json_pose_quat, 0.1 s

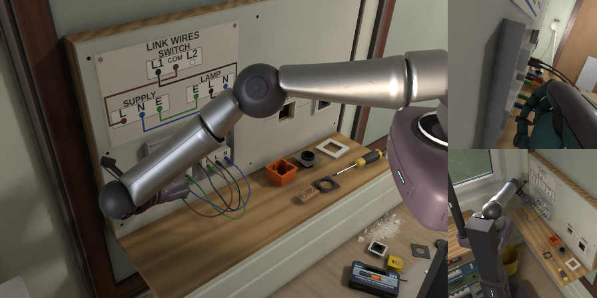R 619 -101 120, 7 -53 -84, -69 -64 34, 0, tips 17 37 106, 19 55 109, 7 45 63, -10 43 56, -22 42 50. Base. Camera 381 665 802, 11 -81 -57, -99 -14 0
{"arm": {"position": [0.619, -0.101, 0.120], "rotation": [0.244, 0.896, -0.346, 0.135], "gripper": 0.000, "thumb": [0.017, 0.037, 0.106], "index": [0.019, 0.055, 0.109], "middle": [0.007, 0.045, 0.063], "ring": [-0.010, 0.043, 0.056], "little": [-0.022, 0.042, 0.050]}, "base": [0.000, 0.000, 0.000]}

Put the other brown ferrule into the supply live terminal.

{"arm": {"position": [0.624, -0.106, 0.120], "rotation": [0.244, 0.896, -0.346, 0.136], "thumb": [0.022, 0.065, 0.084], "index": [0.026, 0.028, 0.085], "ring": [-0.010, 0.043, 0.055], "little": [-0.021, 0.041, 0.051]}}
